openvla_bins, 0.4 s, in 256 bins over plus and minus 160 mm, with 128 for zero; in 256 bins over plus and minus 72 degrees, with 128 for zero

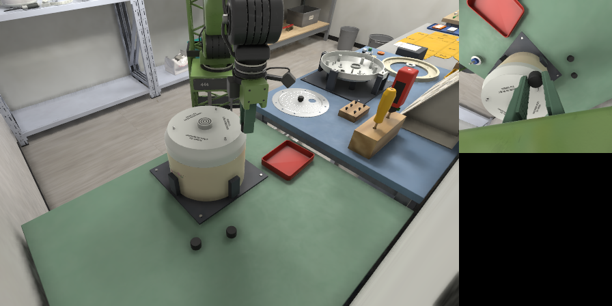R 40 -58 643, -1 75 66, 20 65 -74, 24. Base. Camera 585, 0 -75 -66

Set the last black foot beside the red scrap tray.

196 141 119 128 167 162 36 128 128 128
